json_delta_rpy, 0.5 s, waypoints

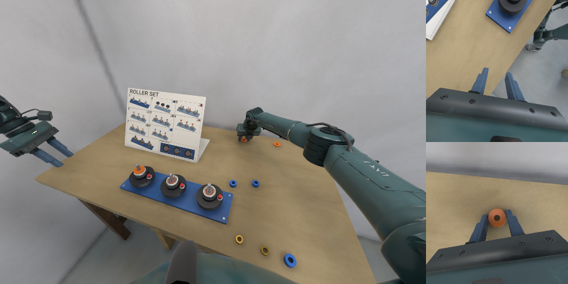R 715 -285 17, 43 -4 -90, -12 -99 -1, 39. L 540 439 146, -3 -34 -94, -100 9 0, 38. Base. Camera 115 -14 490, 78 -12 -61, -16 -99 0

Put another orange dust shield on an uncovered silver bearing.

{"right": {"position": {"x": -0.8, "y": 1.2, "z": 13.0}, "grip": 0.25}, "left": {"position": {"x": 0.0, "y": 0.1, "z": -0.2}}, "base": {"forward": 0.0, "left": 0.1, "turn_left": 0.0}}
